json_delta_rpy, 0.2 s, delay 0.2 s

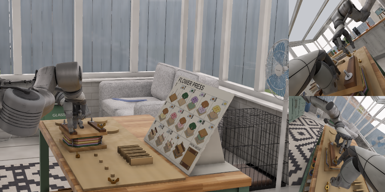R 581 -93 111, 0 0 -100, 42 91 0, 28, tips 14 21 134, 16 83 136, 7 47 80, -11 44 71. L 637 24 82, 24 -53 -81, -32 75 -58, 0, tips 23 -48 87, 18 -55 135, 6 -47 81, -10 -43 72. Base. Camera 274 -1629 526, 34 92 -19, 94 -34 3

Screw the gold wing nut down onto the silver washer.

{"right": {"position": {"x": -4.6, "y": 12.8, "z": 0.0}, "grip": 0.24}, "left": {"position": {"x": -0.3, "y": 0.2, "z": 0.2}}}
